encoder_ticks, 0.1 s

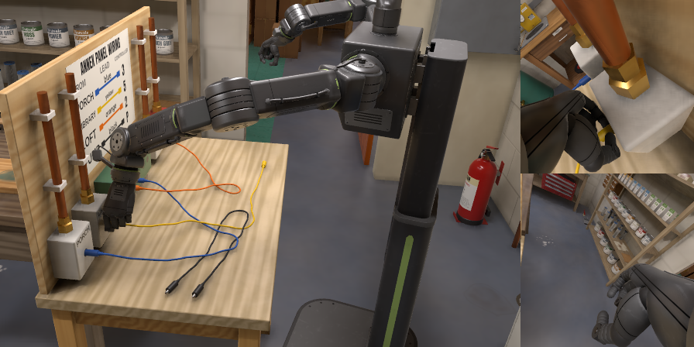R joints 133 78 -131 130 -119 74 -92, 462 -327 243, 6 10 -99, 86 -50 0, 12, tips 14 22 90, 14 57 92, 5 36 62, -8 33 56, -18 33 50. L joints 94 53 -128 69 -101 68 -50, 548 485 58, 16 -17 -97, 23 -95 21, 2, tips 15 -28 90, 15 -48 92, 6 -38 53, -8 -36 47, -18 -35 42. Torso joints 791. Base. Camera -79 1293 735, 28 -83 -47, -94 -34 4
3561,2936,557,3526,688,2893,997,12,14,22,90,14,57,92,5,36,62,-8,33,56,-18,33,50,3123,2652,597,2837,901,2822,1474,2,15,-28,90,15,-48,92,6,-38,53,-8,-36,47,-18,-35,42,791,0,0,2048

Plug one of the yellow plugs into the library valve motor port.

3560,2934,557,3524,689,2892,998,12,14,22,90,14,58,92,5,36,62,-8,33,56,-18,33,50,3115,2639,602,2812,911,2821,1461,0,17,-47,80,20,-29,77,6,-38,54,-8,-36,48,-18,-35,42,791,0,0,2048
